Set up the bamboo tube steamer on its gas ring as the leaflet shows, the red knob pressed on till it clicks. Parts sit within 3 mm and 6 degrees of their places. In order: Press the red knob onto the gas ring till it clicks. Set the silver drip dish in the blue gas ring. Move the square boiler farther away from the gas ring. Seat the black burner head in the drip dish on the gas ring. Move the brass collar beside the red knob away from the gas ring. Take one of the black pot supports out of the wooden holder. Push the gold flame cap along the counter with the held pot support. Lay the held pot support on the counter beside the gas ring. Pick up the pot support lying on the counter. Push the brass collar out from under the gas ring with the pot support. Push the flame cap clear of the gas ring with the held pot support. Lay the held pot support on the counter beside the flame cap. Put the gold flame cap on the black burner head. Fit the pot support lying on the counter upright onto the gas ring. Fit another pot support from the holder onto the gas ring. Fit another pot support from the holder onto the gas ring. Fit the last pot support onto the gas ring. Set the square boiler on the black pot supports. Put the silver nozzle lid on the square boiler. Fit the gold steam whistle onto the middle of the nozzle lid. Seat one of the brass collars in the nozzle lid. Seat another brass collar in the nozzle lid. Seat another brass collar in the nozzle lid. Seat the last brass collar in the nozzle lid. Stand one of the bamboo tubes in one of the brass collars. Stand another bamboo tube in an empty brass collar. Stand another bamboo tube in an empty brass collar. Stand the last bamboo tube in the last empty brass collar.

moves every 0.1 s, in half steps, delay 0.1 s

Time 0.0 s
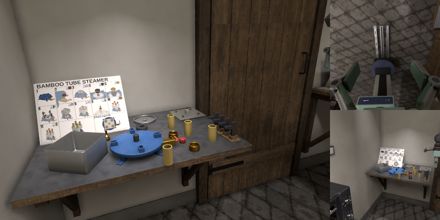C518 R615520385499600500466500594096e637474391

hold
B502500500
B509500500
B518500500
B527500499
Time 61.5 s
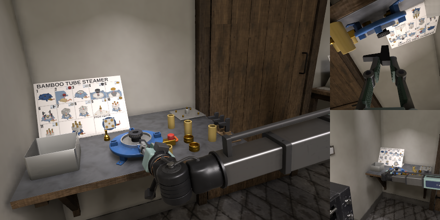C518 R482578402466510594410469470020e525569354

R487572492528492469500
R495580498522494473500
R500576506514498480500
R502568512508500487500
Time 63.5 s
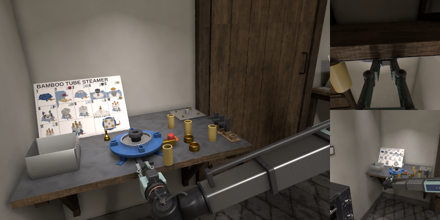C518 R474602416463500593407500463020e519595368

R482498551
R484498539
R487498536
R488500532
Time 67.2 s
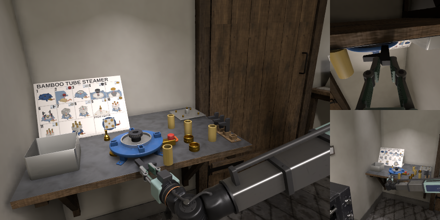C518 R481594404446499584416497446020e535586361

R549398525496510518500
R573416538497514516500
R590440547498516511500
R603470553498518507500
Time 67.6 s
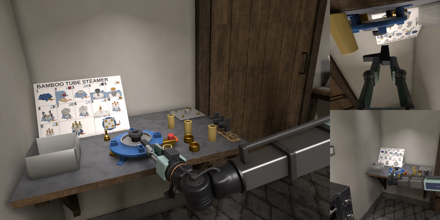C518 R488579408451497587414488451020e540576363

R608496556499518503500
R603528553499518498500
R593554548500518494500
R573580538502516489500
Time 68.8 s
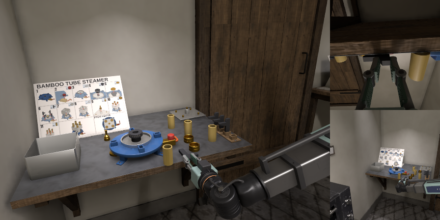C518 R518602423468500595405499468020e559593372

R500500500500500500500
hold
R500500500500500500514
hold
hold
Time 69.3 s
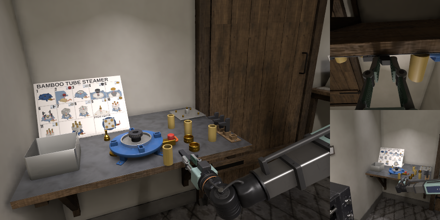C518 R518602423468500595405499468034e559593372

hold
R500496500
R500480500499500503500
R500464500498500505500
R500460500488504502500
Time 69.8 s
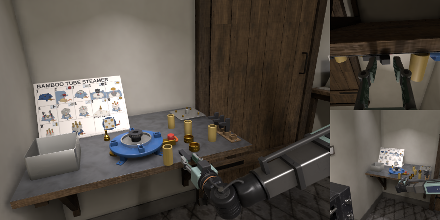C518 R517601423468500595405499468034e559593373

R502466499480508496500
R500476500470512491500
R503486501464512487500
R501492502461512486500
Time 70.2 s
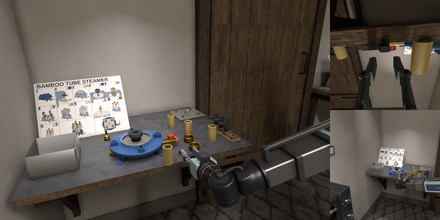C518 R518595423472510595404496472034e557582372

R502494499461510484500
R500496500459506485500
R499496498459504485500
R499496498457504485500
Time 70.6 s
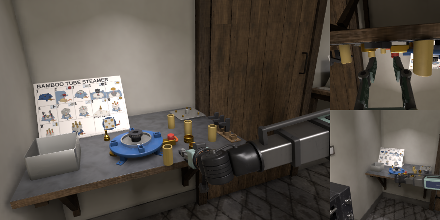C518 R518594423480538590402500479034e553567375

R501496497457502485500
R502496499457500485500
R500496500457498487500
R500496500457498487500
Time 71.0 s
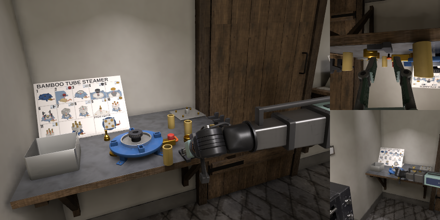C518 R518593423486561578402503479034e551555381

R497496499456496490500
R498498501456494490500
R498500501457492492500
R499504503457492492500
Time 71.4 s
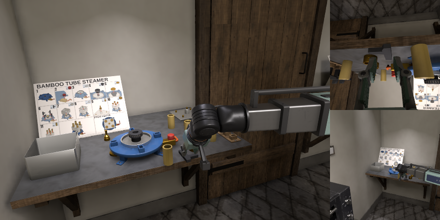C518 R518593423489580559403504476034e549546391

R498504501459492493500
R498506501464492493500
R499508498469492496500
R499510498476494498500
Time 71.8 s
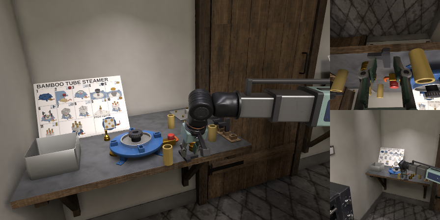C518 R518594423490591540404502471034e548543398

R500510500482496498500
R500508500
R500504500496498499500
hold
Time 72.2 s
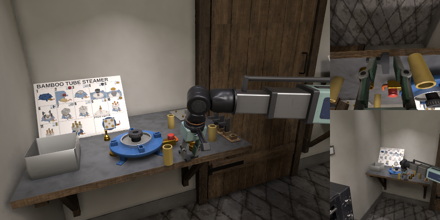C518 R517595423490595528405500468034e548542404

hold
hold
R501516502
R501530502
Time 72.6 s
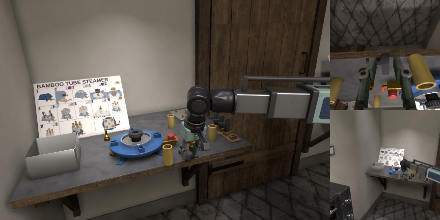C518 R517595423490595528405500468034e548542404

R501538502499498498500
R500532500
R500522500
hold
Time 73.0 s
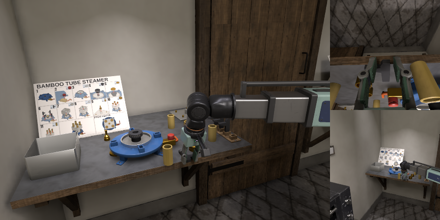C518 R518602423491596528406500467034e548547404

hold
R500500500500500500466
hold
hold
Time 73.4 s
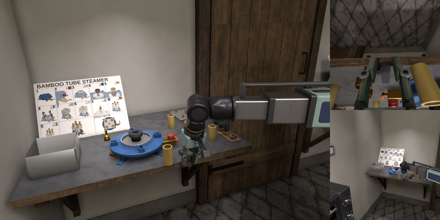C518 R518602423491596528406500467024e548548404

hold
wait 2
R501480502500502500500
R499462504500504500500
R498454511498516501500
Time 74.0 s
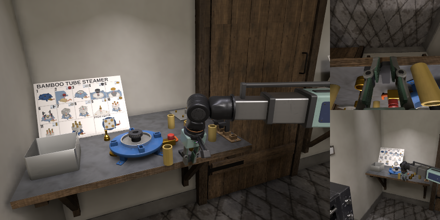C518 R518601423491596528406500467020e548547404

R498458518498530501500
R496468525497540499500
R495472527497544499500
R495476527496546499500
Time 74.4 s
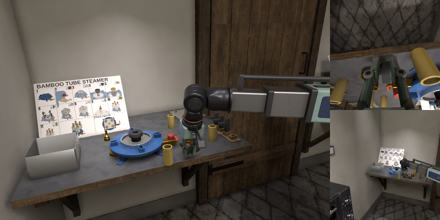C518 R517594426496596527401500484020e543540408

R495478527496548499500
R495480527496548499500
R495482527496546501500
R495484527496546501500
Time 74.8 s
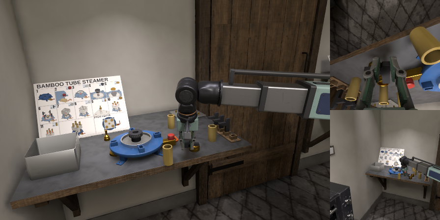C518 R516590430503597525400500509020e539537412

R496484527496546501500
R496486525496546501500
R496488525496546501500
R496488525496546501500
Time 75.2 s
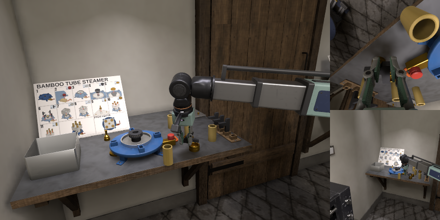C518 R515588435509598520408500540020e534534420

R496488525496546501500
R495488523497546503500
R495488523497548503500
R495488523497548503500
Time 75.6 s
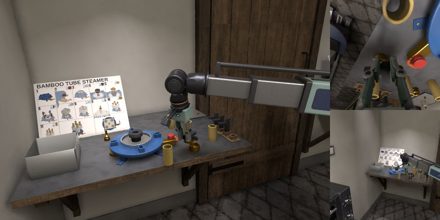C518 R514586440512598515423500564020e532532426

R493488523499546503500
R495488523499546503500
R495488523497546503500
R495490523497546503500
